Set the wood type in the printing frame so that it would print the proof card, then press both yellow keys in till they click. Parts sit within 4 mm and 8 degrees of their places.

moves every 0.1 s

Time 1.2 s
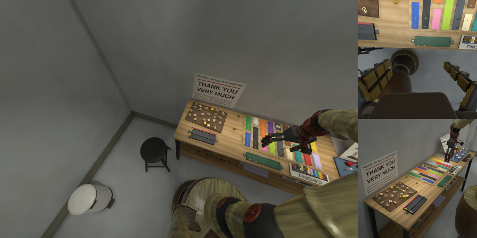C557 R637661308499600500597500474132e572533251

R499498499
B503502500
B511507500
B521513500
B529517500
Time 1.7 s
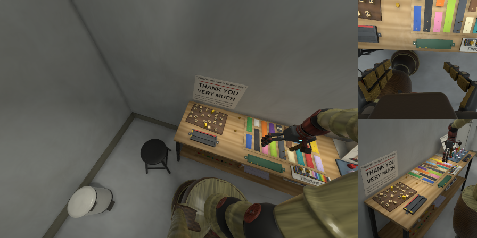C557 R636661309499600500597501474132e572533251

B532519500
B530518500
B525515500
B516510500
R500498495
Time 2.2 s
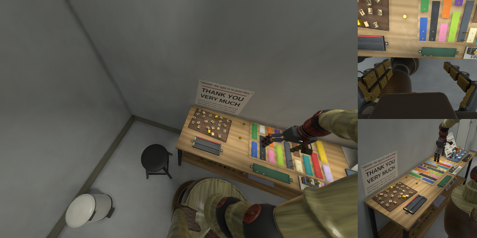C557 R637661306500600499597500474132e572532248

hold
hold
hold
hold
hold
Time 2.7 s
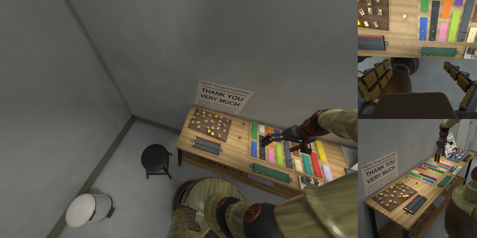C557 R637661308499600500597501474132e572533251

hold
hold
hold
hold
R494499505
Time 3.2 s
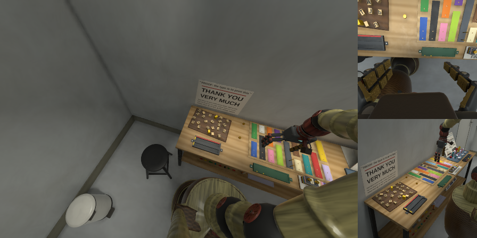C557 R637661308499600500597501474132e572533251

R488500513499501500500
R479501523498502500500
R471502533498502501500
R465503540498502501500
R461504544497503501500
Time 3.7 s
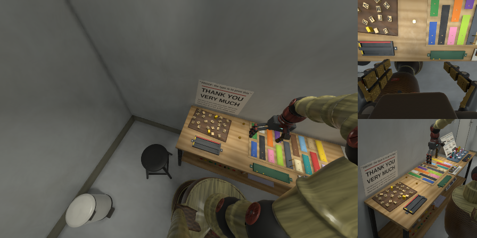C557 R625662322499600496596500471132e572534257

R460503545497503501500
R460503545498502502500
R460504545498503502500
R460504545498503502500
R460504545498503502500
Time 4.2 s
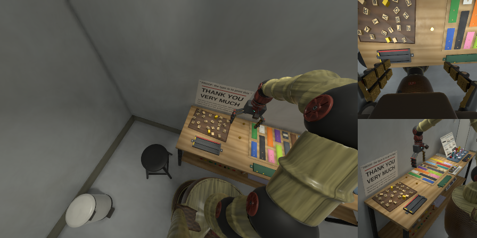C557 R602665349497599489594499465132e570538273

R461503546499503502500
R461503546499503502500
R461504545498503503500
R461504545498503503500
R462504544498502502500
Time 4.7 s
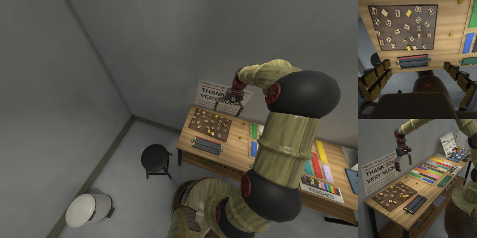C557 R582668371494599484592499460132e566547292

R466503540498502502500
R471503534499502502500
R480501524500502502500
R489500513
R496498505
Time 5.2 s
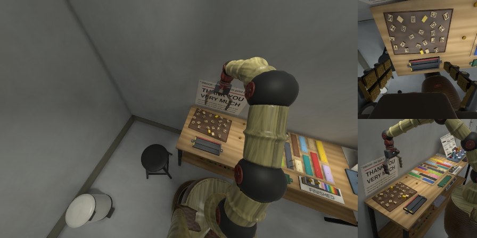C557 R569670387492598481591499458132e563556305

hold
hold
hold
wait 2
R501498498
R501497497
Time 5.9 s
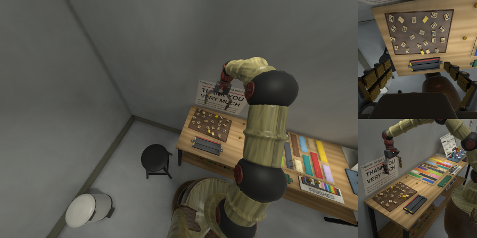C557 R568669387491598481591500458132e562556305

hold
hold
hold
R503505497500504500460
R505514494501509499460
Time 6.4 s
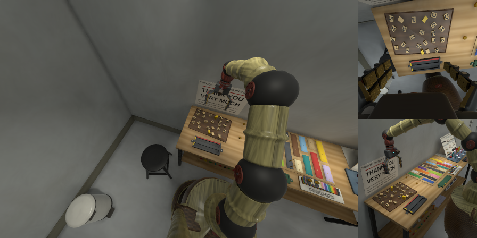C557 R569670387491598482590500456132e563556305

R507528490503516498460
R509538487505523497500
R511548485506528496460
R512553485505530496460
R511555486505531495460
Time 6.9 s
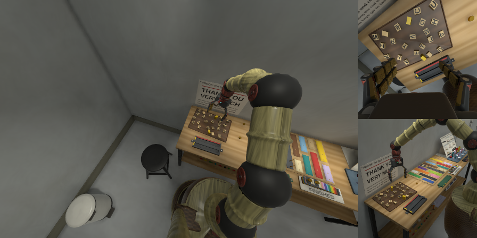C557 R574693381491599492562499421108e566559305

R510554487504531494460
R508548489504528494460
R506541491503524495460
R504529495502517496460
R502518497501511498462
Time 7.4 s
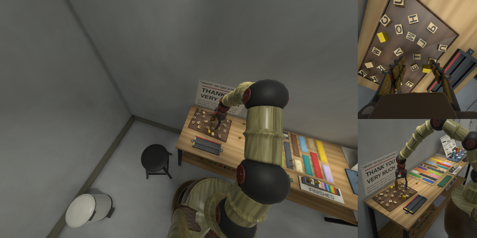C557 R577718376499600499519499402061e567567310

R501506499501505499500
hold
hold
hold
R501511500
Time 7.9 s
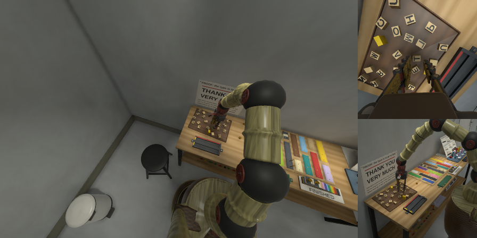C557 R577719376500600500514500401033e567568311

R501523500501500499500
R501525499
R500517500501500500483
R500510498
R501503498
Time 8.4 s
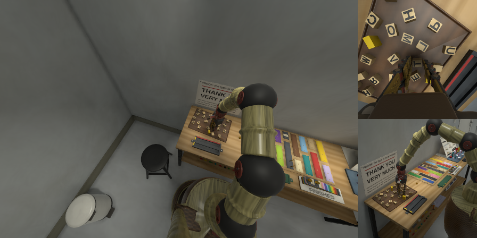C557 R577730376500600500514500401033e567575315

hold
hold
R500499499
hold
hold
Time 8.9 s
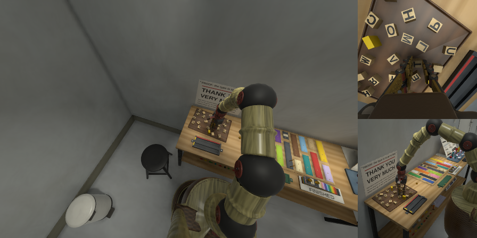C557 R578730377500600501514501401025e567575316

hold
R501490499
R501481499
R501475499
R500477497
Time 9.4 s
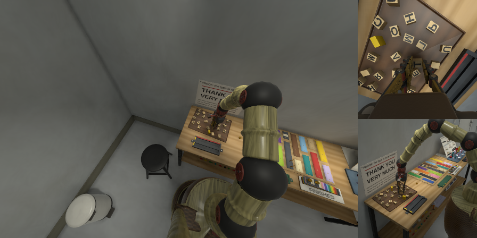C557 R578723376500600501514501401025e567571313

R501482491500503500500
R502489483500506500500
R504494469500510500500
R506495456499514500500
R507497446499518500500
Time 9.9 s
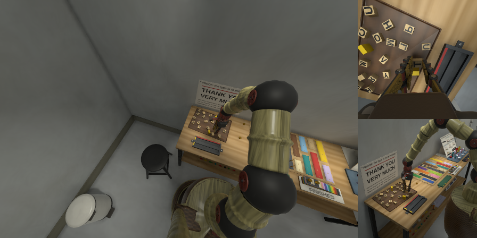C557 R579719364501600501500501400025e567563304

R507498442500519500500
R506499446500518500500
R506499454499515501500
R504505468499511501500
R503510480499507500500
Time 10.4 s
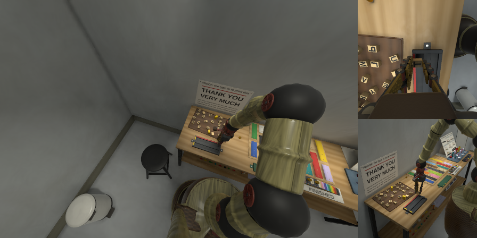C557 R582720340500600501470501405025e570557294

R502508491
hold
R500498498
hold
hold
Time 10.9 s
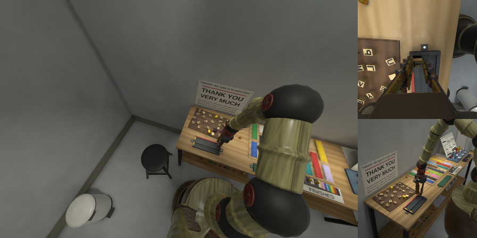C557 R582722337500600500467500405025e570558294

hold
R500506500
R500512500
R500513499
R500509499
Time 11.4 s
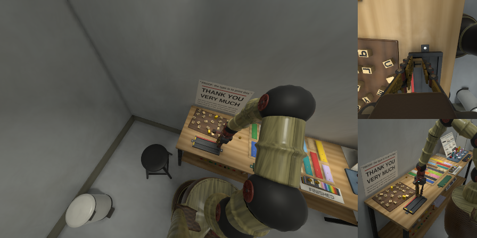C557 R582727337500600500467500405025e571561297

R502506499
R503505498
R503503497
R502501498
hold
hold
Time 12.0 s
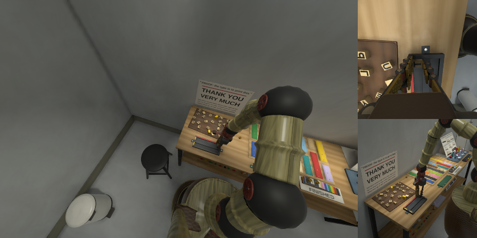C557 R583729337500600500467500405025e572563299

R502500498500500500510
R502500498500500500508
hold
hold
hold
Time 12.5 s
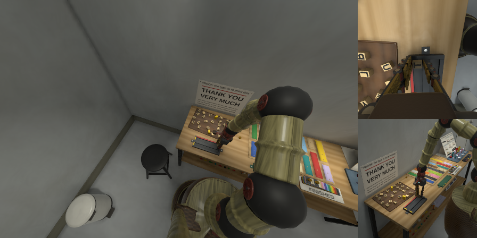C557 R583730337500600500467500406032e573563299

hold
R500493499
R500482499
R502478503501499500500
R505482509500496500500
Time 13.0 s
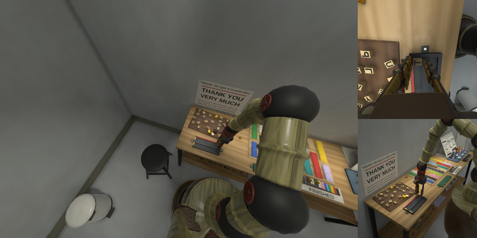C557 R583725336500600500468501405033e571559295

R510489520500491500500
R516494533500486500500
R520497542499481500500
R523498549500478500500
R524498551500477500500
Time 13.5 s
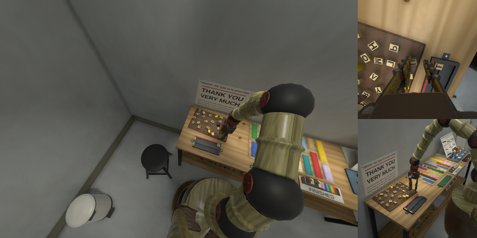C557 R590721353500600500492500400033e575564302

R525498551501477500500
R524498549501478499500
R521498543501481499500
R515498533501485499500
R510498521501490500500
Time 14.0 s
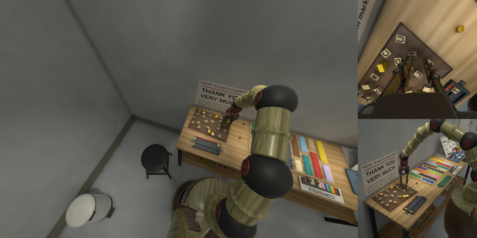C557 R603722380500600499533500406033e580574313

R505498511501494500500
hold
hold
R500498499
hold
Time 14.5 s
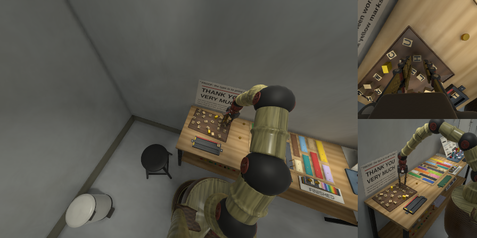C557 R604721384500600500538500408033e581576314

hold
R501507499
R501516499
R501520499
R501517500501500500483
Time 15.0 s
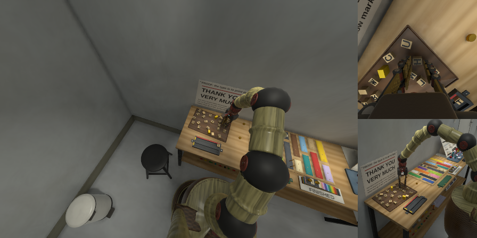C557 R604728384500600500538500408033e582580316

R500509499
R500502498
R500499499
hold
R500499499
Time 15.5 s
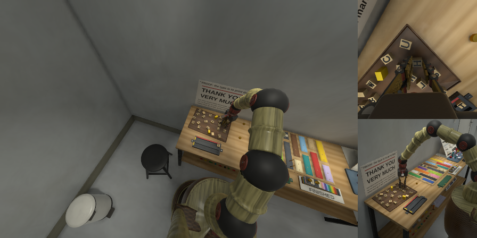C557 R604731384500600501538501408026e582582317

hold
hold
hold
R500486499
R499474498500501500500
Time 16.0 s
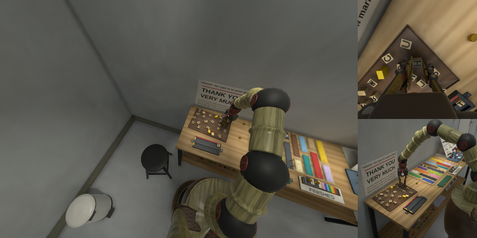C557 R604727384500600501538501408025e582581316

R496471493500503500500
R491477484499506500500
R483485473499512500500
R476493464500517501500
R470498455500520501500
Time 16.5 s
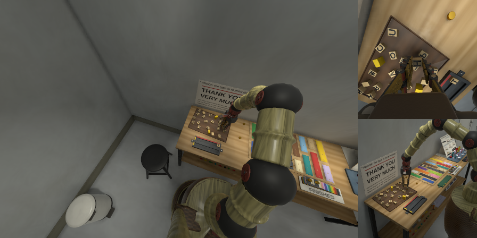C557 R596719371500600501518501402025e577569308

R468498451500522501500
R466498449499523501500
R467499450499523501500
R470499455499521501500
R475500461499518501500
